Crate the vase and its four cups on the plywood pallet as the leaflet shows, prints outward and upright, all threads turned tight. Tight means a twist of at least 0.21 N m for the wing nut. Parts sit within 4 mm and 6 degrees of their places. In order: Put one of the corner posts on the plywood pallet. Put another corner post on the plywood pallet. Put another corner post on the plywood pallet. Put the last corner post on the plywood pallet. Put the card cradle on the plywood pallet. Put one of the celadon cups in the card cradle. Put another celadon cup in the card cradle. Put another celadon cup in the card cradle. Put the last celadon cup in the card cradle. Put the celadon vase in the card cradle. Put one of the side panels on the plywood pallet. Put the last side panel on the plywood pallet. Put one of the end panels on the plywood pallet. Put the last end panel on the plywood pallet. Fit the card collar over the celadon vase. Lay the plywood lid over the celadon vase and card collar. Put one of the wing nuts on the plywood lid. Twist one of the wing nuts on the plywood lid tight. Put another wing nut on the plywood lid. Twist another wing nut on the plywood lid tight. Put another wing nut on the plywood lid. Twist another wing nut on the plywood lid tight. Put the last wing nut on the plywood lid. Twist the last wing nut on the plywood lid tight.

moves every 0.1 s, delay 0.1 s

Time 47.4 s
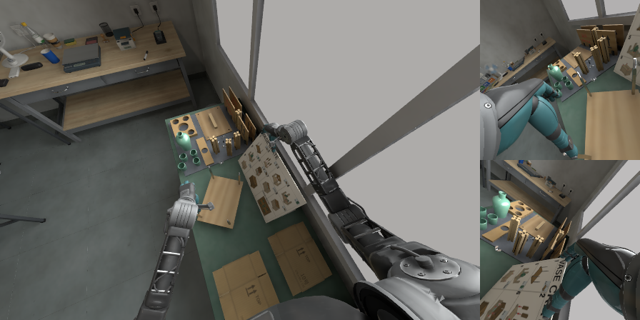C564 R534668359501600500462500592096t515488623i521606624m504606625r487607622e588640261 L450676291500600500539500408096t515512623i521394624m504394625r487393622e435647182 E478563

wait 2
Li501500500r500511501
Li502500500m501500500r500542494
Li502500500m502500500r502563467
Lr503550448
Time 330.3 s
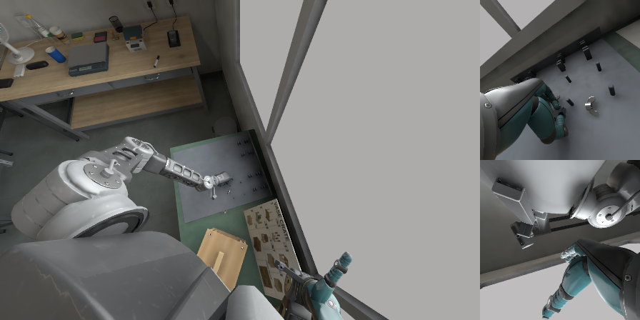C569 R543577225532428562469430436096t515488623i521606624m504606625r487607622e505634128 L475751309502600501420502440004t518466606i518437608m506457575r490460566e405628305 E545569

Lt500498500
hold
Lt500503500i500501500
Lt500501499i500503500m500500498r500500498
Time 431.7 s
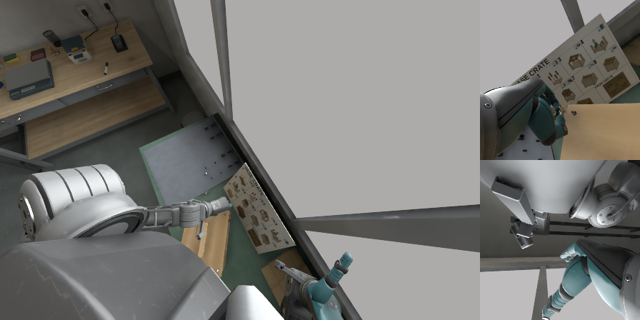C569 R541575222532429562469430436096t515488623i521606624m504606625r487607622e504633125 L475697261497600499411497454002t518466606i519443608m507456565r490458557e369617246 E545569

L500501500499500500500
hold
hold
hold
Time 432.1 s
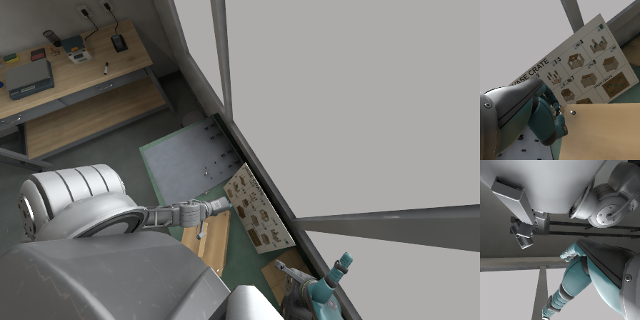C569 R541575222532429562469430436096t515488623i521606624m504606625r487607622e504633125 L475697261497600498411496454002t518466606i519443608m507456565r490458557e369617246 E545569

L503500495
L505501491
L506502488
L505502489
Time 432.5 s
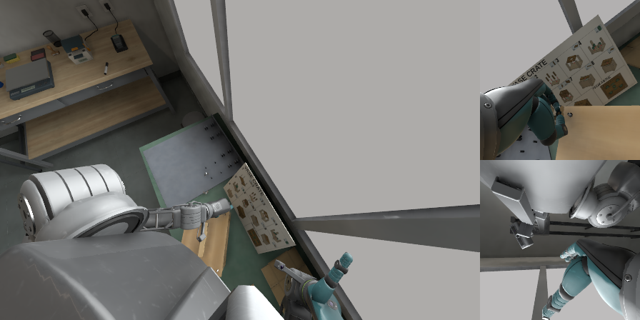C569 R541575222532429562469430436096t515488623i521606624m504606625r487607622e504633125 L476698258497600498411497454002t518466606i519443608m507456565r490458557e370618244 E545569

L503502493
L501502497
L500502500
L500503500
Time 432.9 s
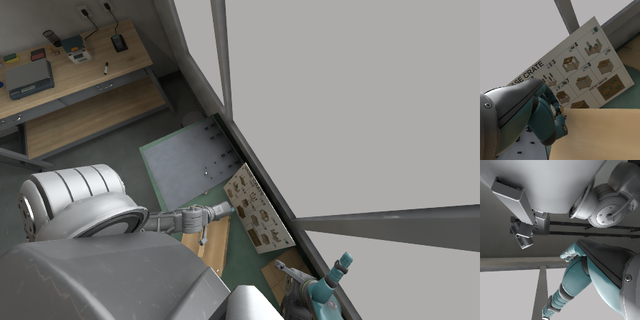C569 R541575222532429562469430436096t515488623i521606624m504606625r487607622e504633125 L477699256497600498411497454002t518466606i519443608m507456565r490458557e371619242 E545569

L500503500
L500503500
L500503500
L500503500
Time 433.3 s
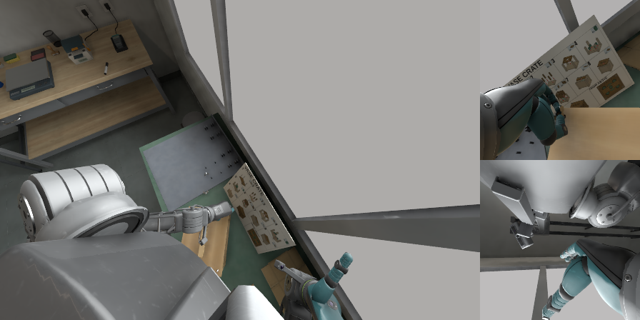C569 R541575222532429562469430436096t515488623i521606624m504606625r487607622e504633125 L477700256497600498411497454002t518466606i519443608m507456565r490458557e371619242 E545569

hold
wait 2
L500501500
L500503500
L500503500
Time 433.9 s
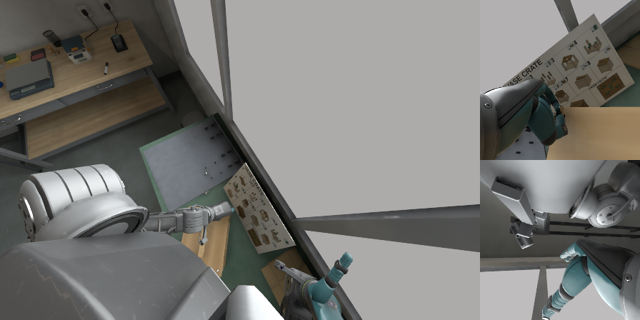C569 R541575222532429562469430436096t515488623i521606624m504606625r487607622e504633125 L477701256497600498411497454002t518466606i519443608m507456565r490458557e372619242 E545569

L500502500500503500500
L502501500500519500500e496502540
L503500499500538499500
L503499499500547499500
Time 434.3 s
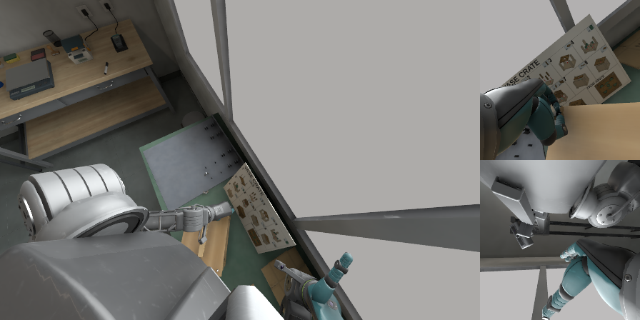C569 R541575222532429562469430436096t515488623i521606624m504606625r487607622e504632125 L477702256497600499405496470002t518467607i519443608m507456565r490458557e371620258 E545569

L502499500500547500500
L502500500500545500500
L501500500500544500500
L501500500500544500500
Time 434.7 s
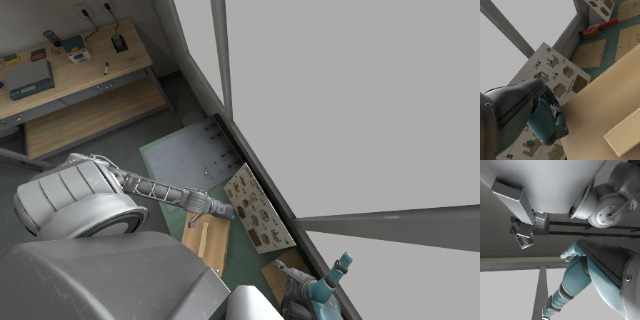C569 R541575222532429562469430436096t515488623i521606624m504606625r487607622e504633125 L477702256497600501404497527003t519467607i519443608m507456565r490458557e377617287 E545569

L501500500500545500500e536495544
L501500499499549500500
L501500499499554500500
L501500499500558500500
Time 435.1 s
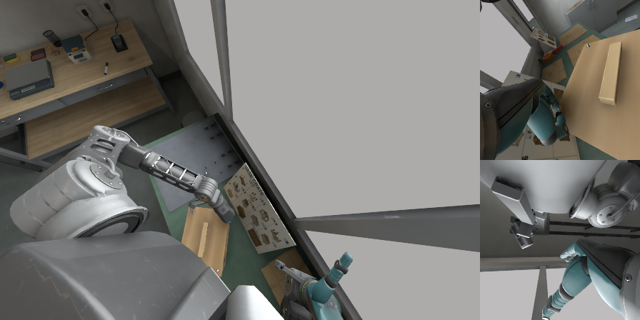C569 R541575222532429562469430436096t515488623i521606624m504606625r487607622e504633125 L477702256499600503447497585003t519467607i519443608m507456565r490458557e395615309 E545569

L501500498500561500500
L501500498500563500500
L500500498500563500500
L500500498500563501500
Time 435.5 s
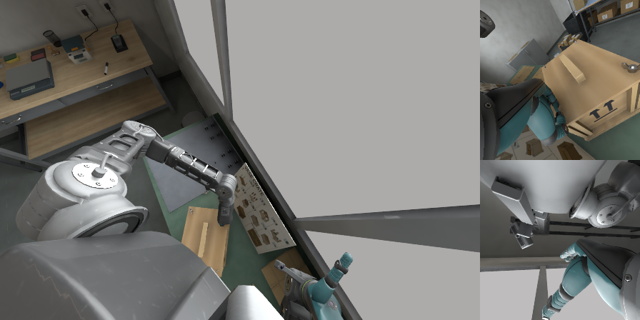C569 R541575222532429562469430435096t515488623i521606624m504606625r487607622e504633125 L477702256502600503530496595003t519467607i519443608m507456565r490458557e416621313 E545569

L500500498501563501500
L500501498501563500500
L499501498500562500500t498497498
L500499498500546500500t499499499i500502499
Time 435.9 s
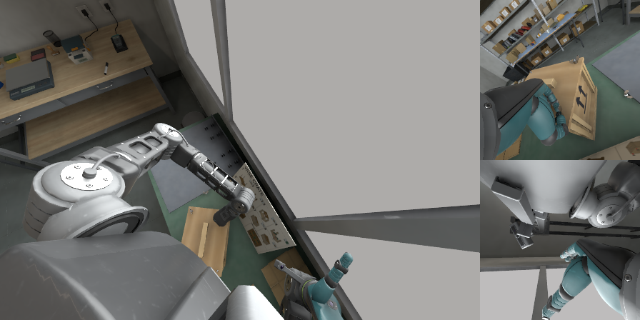C569 R541575222532428562469430435096t515488623i521606624m504606625r487607622e504633125 L477702256504600501593496538003t519467607i519443608m507456565r490458557e436624312 E545569

L500496498501522500500t500501500i500499500
L500490496t500503500i500498500
L501484494i500498500
L502486494
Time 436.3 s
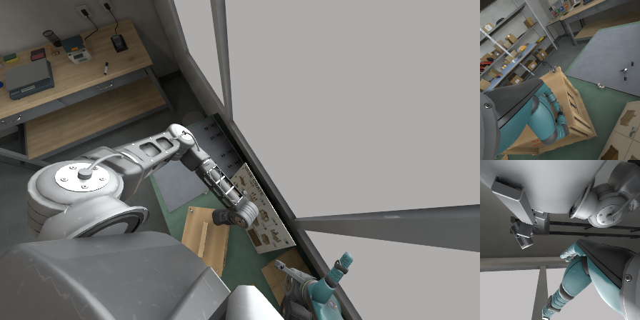C569 R541575222532429562469430436096t515488623i521606624m504606625r487607622e504633125 L477699255504600500600496509006t520469607i519441608m507456565r490458557e440623312 E545569

L501493493
Lt499499500i500498500m500501504r500501503
L500500498t499498500m500500506r500501505
Lt499498500m500500506r500501506
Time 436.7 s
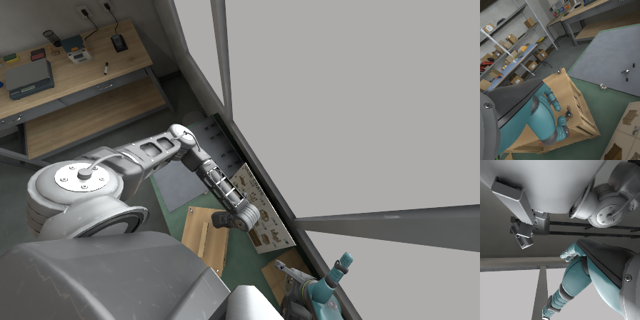C569 R541575222532429562469430436096t515488623i521606624m504606625r487607622e504633125 L477696253504600500600496509007t519469607i518439608m507456567r490459559e441623312 E545569

Lt499499500m500500505r500501505
Li499500500
Lm500500502r500500502
hold
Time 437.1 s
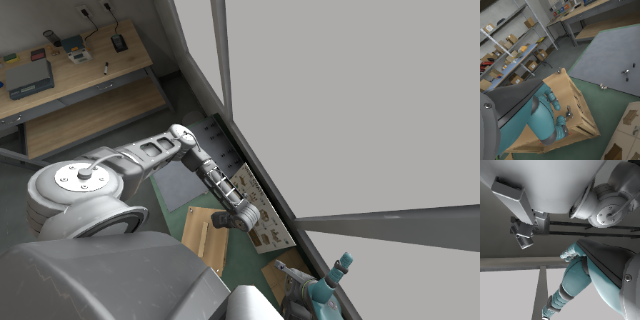C569 R541575222532429562469430436096t515488623i521606624m504606625r487607622e504633125 L477696253504600500600496509006t518468607i518438608m507456573r490460565e441623312 E545569

L500500504500483500500
L500500509499458501500m499500501
L500500510499442501500
L500500506500438500500m500500501
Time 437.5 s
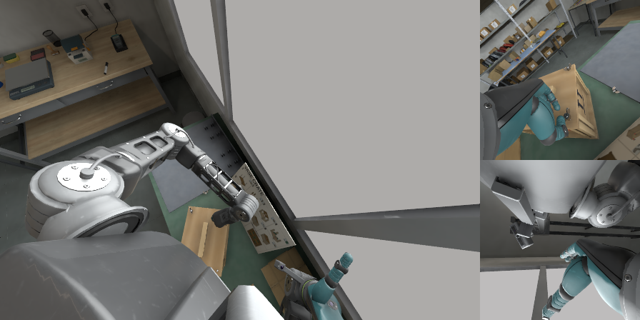C569 R541575222532429562469430436096t515488623i521606624m504606625r487607622e504633125 L477696255503600501590497544006t518468607i518438608m506456574r490460566e435623313 E545569

L501500501500437500500
L501500501499437500500
L501500501499437500500
L501500501500437499500
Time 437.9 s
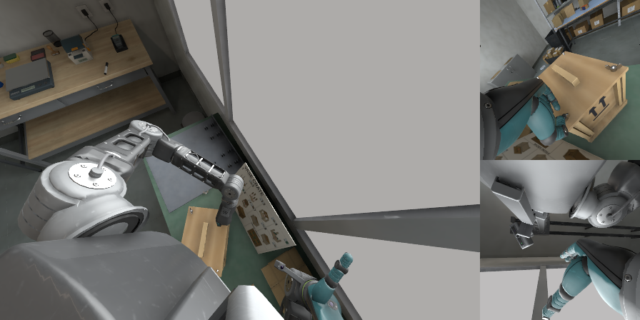C569 R541575222532429562469430436096t515488623i521606624m504606625r487607622e504633125 L477696256500600503511497599006t518468607i518438608m506456574r490460566e407618313 E545569

L500500501500440499500
L500499501499444499500
L500499501499448499500
L500499500500451499500
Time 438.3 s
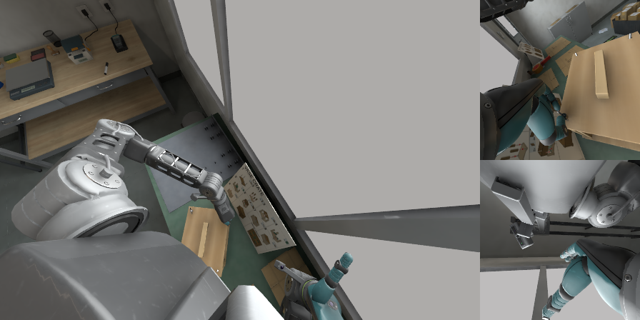C569 R541575222532429562469430436096t515488623i521606624m504606625r487607622e504633125 L477696256497600503443496582006t518468607i518438608m506456574r490460566e393613310 E545569

L500500499500453499500
L501500498500453499500
L501499499500453499500e466513438
L500500500500453500500
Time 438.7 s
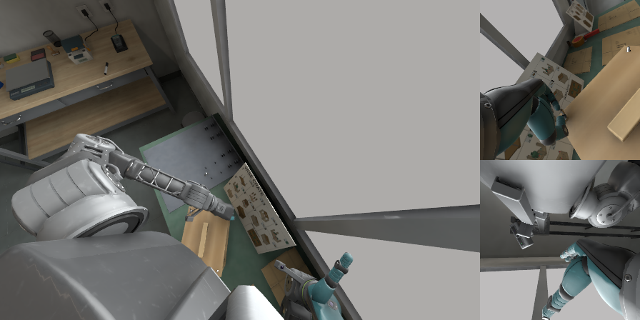C569 R541575222532429562469430436096t515488623i521606624m504606625r487607622e504633125 L477696256496600500404497528006t518468607i518438608m506456574r490460566e379613297 E545569

L500501501500450500500
L499502501501446500500e487512398
L497506501502458501500e497508425
L498510501
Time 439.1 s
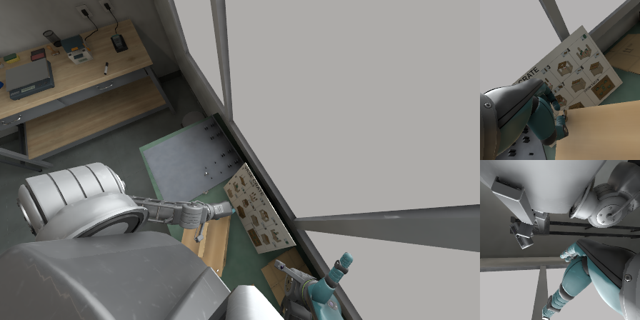C569 R541575222532429562469430436096t515488623i521606624m504606625r487607622e504633125 L477697256497600497409496459006t518468607i518438608m506456574r490460566e370619263 E545569

L502510502502512500500
L502505498500540499500
L501501500500551499500
L500500502500549500500
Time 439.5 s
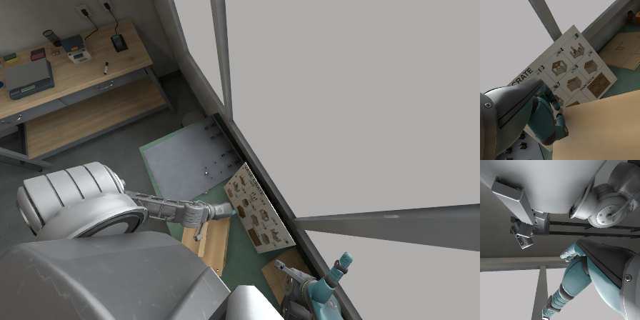C569 R541575222532429562469430436096t515488623i521606624m504606625r487607622e504632125 L477700256497600499401497484006t518468607i518438608m506456574r490460566e371620268 E545569

L500500499500545500500
L500500500500544500500
L499500500500544500500e533488549
L500500500500544500500
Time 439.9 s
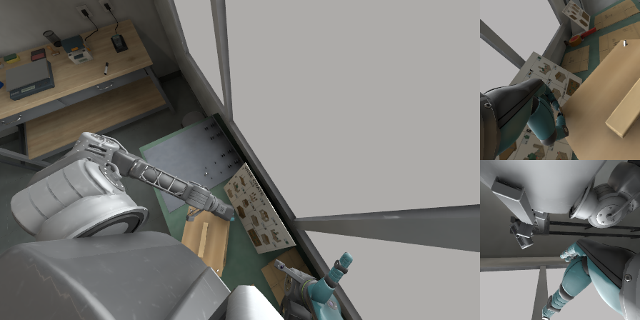C569 R541575222532429562469430436096t515488623i521606624m504606625r487607622e504632125 L477700256497600503415496553006t518468607i518438608m506456574r490460566e385613303 E545569

L500500500499546500500i500501499
L500500500499549500500t498500499
L500500499500553500500e541508517
L500500498500558500500t498500500i500502499
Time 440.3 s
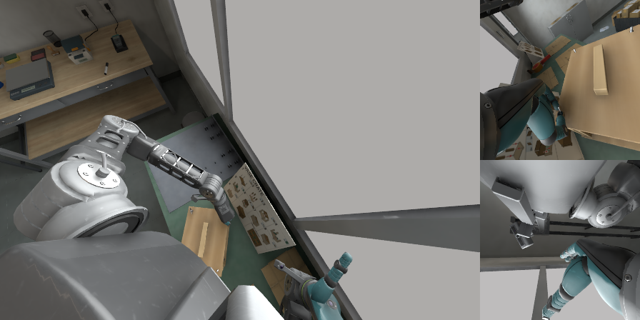C569 R541575222532429562469430436096t515488623i521606624m504606625r487607622e504633125 L477701256500600504467496594006t517468606i518437608m506456574r490460566e400613314 E545569

L500499498500562501500
L500499498500564501500
L499500498500564501500
L499500498500564500500t500499500
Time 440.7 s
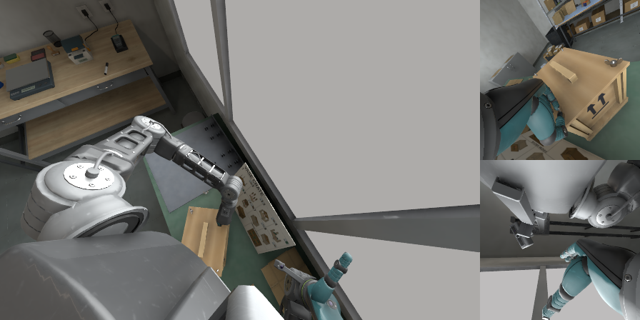C569 R541576222532429562469430436096t515488623i521606624m504606625r487607622e504633125 L477701256503600503551496586006t517468606i518438608m506456574r490460566e421619316 E545569

L499499499500564500500
L499500499500564501500
L499499499501545501500i500501500
L500499499500500501500
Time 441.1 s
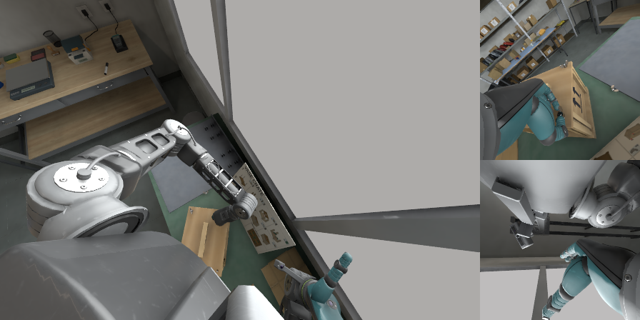C569 R541575222532428562469430436096t515488623i521606624m504606625r487607622e504633125 L477701256504600500597496523006t517468607i518438608m506456574r490460566e440621314 E545569

L500497499500459501500
L500496500500441501500e453495508
L501494501500438500500i500499500
L501493501499437500500
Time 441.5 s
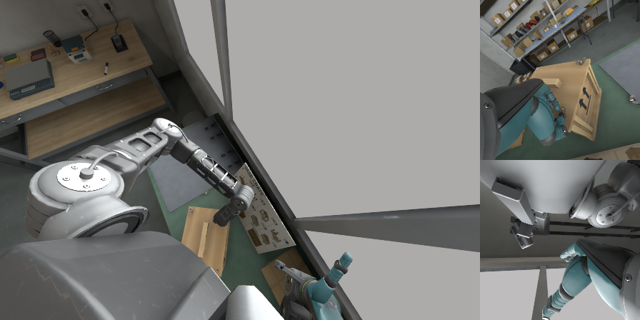C569 R541575222532429562469430436096t515488623i521606624m504606625r487607622e504633125 L477699256502600503560496580005t517467606i518439608m506456574r490460566e424619316 E545569

L501493501499437500500t501500500
L501494501499437500500
L501496501499439499500
L500498500500444499500
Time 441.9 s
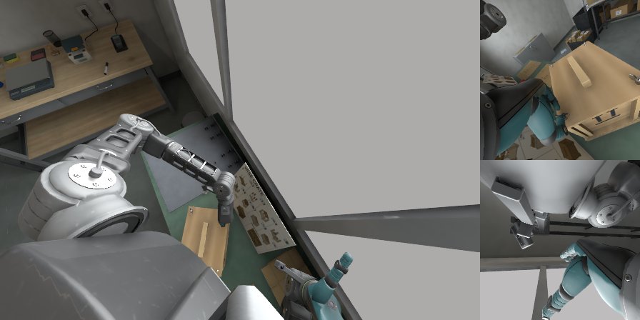C569 R541575222532429562469430436096t515488623i521606624m504606625r487607622e504633125 L477697256499600504486496599005t518467606i518438608m506456574r490460566e407615316 E545569

L500499500500448499500
L500499499499451499500
L499499499499453499500
L500499499500453499500
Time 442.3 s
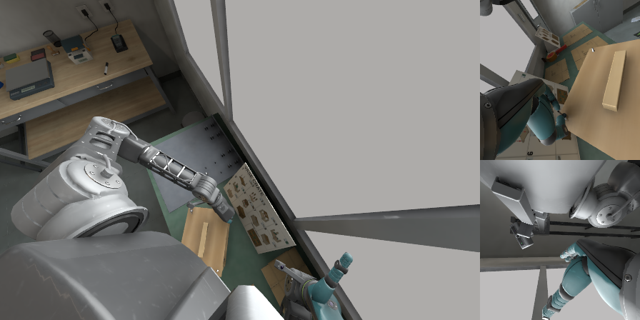C569 R541575222532429562469430436096t515488623i521606624m504606625r487607622e504633125 L477697256496600501418496558005t518467606i518438608m506456574r490460566e387610307 E545569

L501499499500453499500
L501500499500454499500
L501500500501451500500
L500501501501444500500
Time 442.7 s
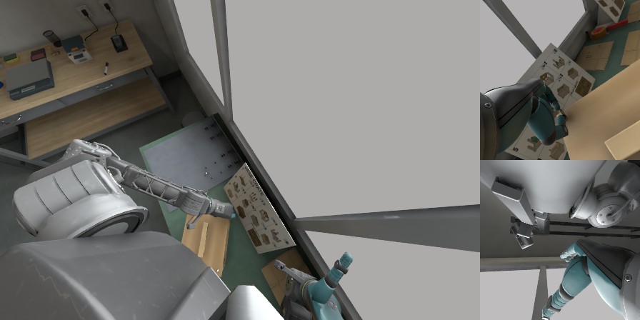C569 R541575222532429562469430436096t515488623i521606624m504606625r487607622e504633125 L477697256496600498400496495005t518467606i518438608m506456574r490460566e374616285 E545569

L498504501501450500500
L498510501501471500500
L501510501502501500500
L502507500502532500500
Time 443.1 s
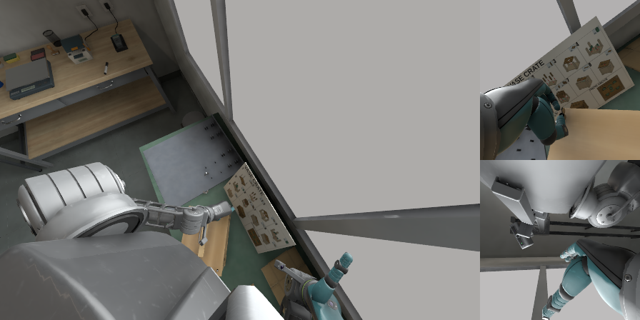C569 R541575222532429562469430436096t515488623i521606624m504606625r487607622e504632125 L477699256497600497412496452005t518467606i518438608m506456574r490460566e371620262 E545569

L501502500501549500500
L500500501500550500500
L500500499500546500500t499500500i500501500
L500500500500544500500
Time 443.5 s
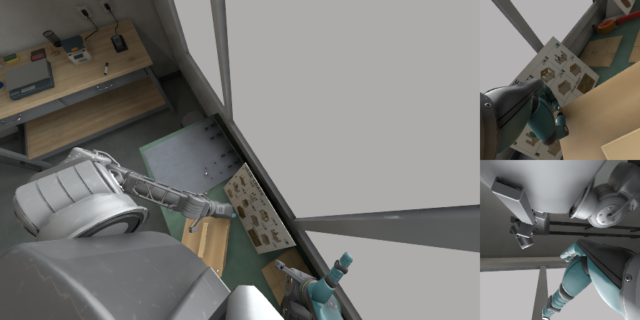C569 R541575222532429562469430436096t515488623i521606624m504606625r487607622e504633125 L477700256497600501402496520006t518468607i518438608m506456575r490460566e379615293 E545569

L500499500499544500500
L500499500499544500500
L500500500499545500500t498500500
L500500499500547500500
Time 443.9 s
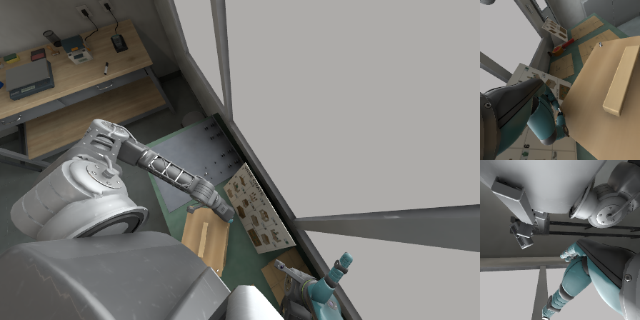C569 R541575222532429562469430436096t515488623i521606624m504606625r487607622e504633125 L477700256498600503426496567006t518467607i518438608m506456574r490460566e389611308 E545569

L501500499500549500500i500502500
L500500498499554500500
L500499498499560501500
L500499498500563501500t499501499
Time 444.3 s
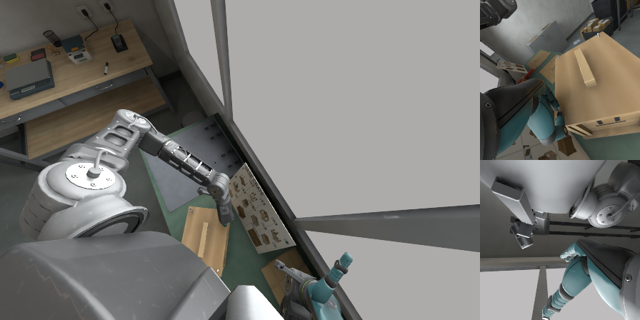C569 R541575222532429562469430436096t515488623i521606624m504606625r487607622e504633125 L477701256501600504500496600005t517467607i518438608m506456574r490460566e411613319 E545569

L500500498500564500500i500502499
L499500498500564500500
L499499498500564501500
L499499499501564501500i500501499
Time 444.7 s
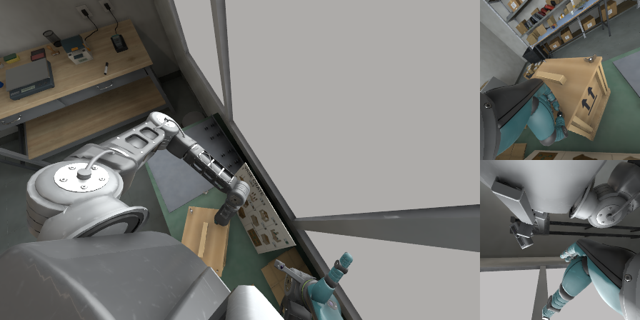C569 R541575222532428562469430435096t515488623i521606624m504606625r487607622e504633125 L477700256504600502578496563006t517469606i518439608m506456574r490460566e433617318 E545569

L499500499501562500500t500499500e558497493
L499500499500542501500
L500499500500518501500
Lt500499500
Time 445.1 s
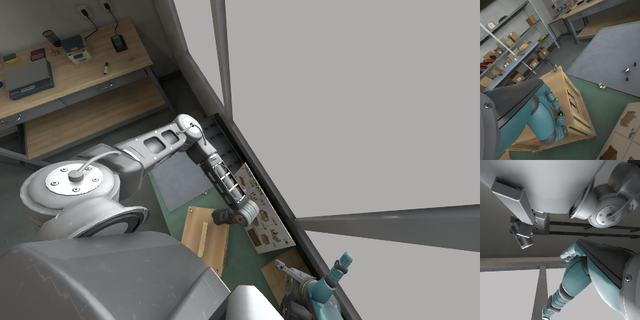C569 R541575222532428562469430435096t515488623i521606624m504606625r487607622e504633125 L477701256504600500599496510006t517468606i518439608m506456574r490460566e448616317 E545569

hold
Lt500499500
hold
L500500499500489500500
L500499499500466500500
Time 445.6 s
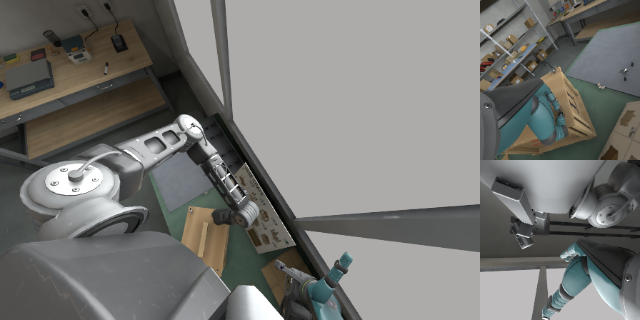C569 R541575222532429562469430436096t515488623i521606624m504606625r487607622e504633125 L477700256504600500599496514006t518468607i518439607m506456574r490460566e448616317 E545569

L500497500500447500500i500499500
L501495501500439500500
L502494501500437500500e444491509
L501493501499437500500e442487506
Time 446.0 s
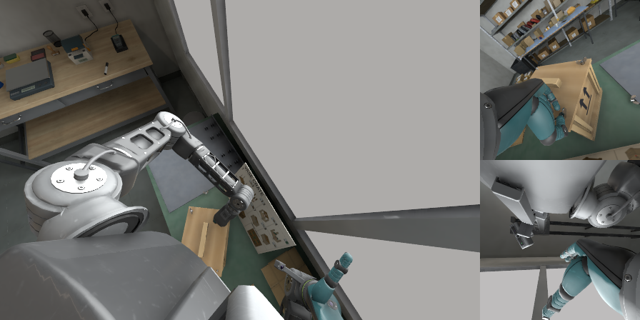C569 R541575222532429562469430436096t515488623i521606624m504606625r487607622e504633125 L477699256502600503558496581005t517467606i518438607m506456575r490460566e428615320 E545569

L501494501499437500500
L500495501499437500500
L500497501499439500500
L500498502499446499500
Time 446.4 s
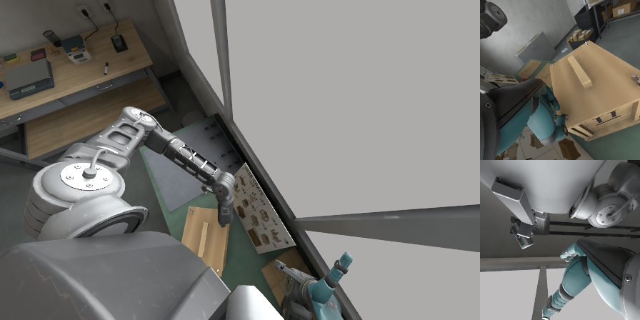C569 R541575222532429562469430436096t515488623i521606624m504606625r487607622e504633125 L477697256499600504485496599005t517467606i518438607m506456574r490460566e410611320 E545569

L500499501500451499500
L500499500500454499500
L500499499500455499500
L500500500500455499500
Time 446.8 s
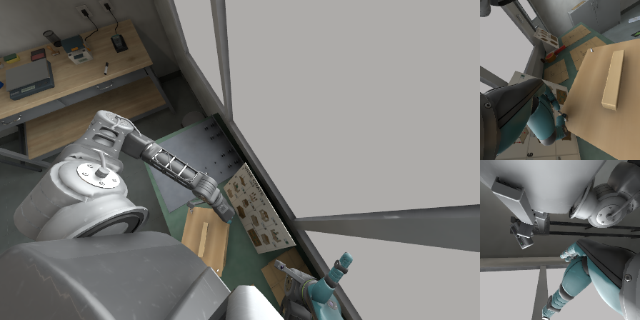C569 R541575222532429562469430436096t515488623i521606624m504606625r487607622e504633125 L477697256497600502420496560005t517467606i518438607m506456574r490460566e390609311 E545569

L500500500500454499500
L500500500500454499500
L500500500500451500500
L500500500500445500500
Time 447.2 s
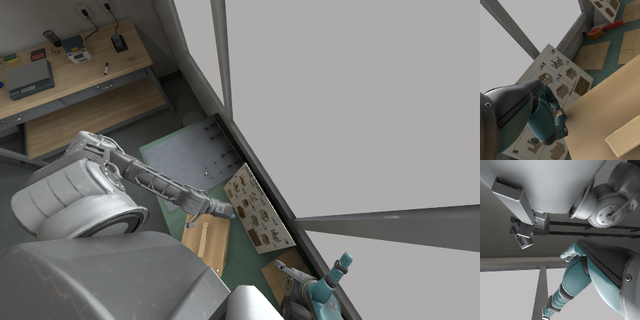C569 R541575222532429562469430436096t515488623i521606624m504606625r487607622e504633125 L477697256496600499400496498005t517467606i518438607m506456574r490460566e377615293 E545569

L500503500501447500500
L499508500502466500500
L500511501502495500500
L501508501501528499500e508492539
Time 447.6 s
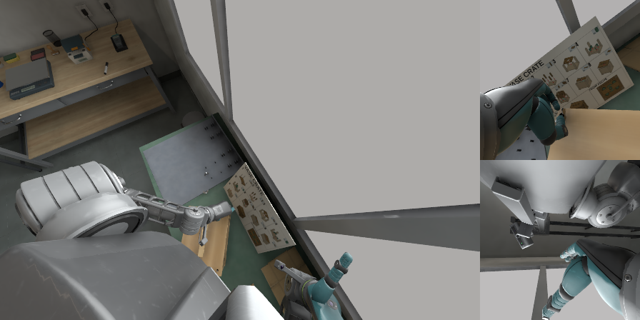C569 R541575222532429562469430436096t515488623i521606624m504606625r487607622e504632125 L477699256497600497413496452005t517467606i518438607m506456575r490460566e373621273 E545569

L501503500501548499500e515482569
L501500502501551500500
L500500500500547500500
L500500499499544500500t499500500i500501500
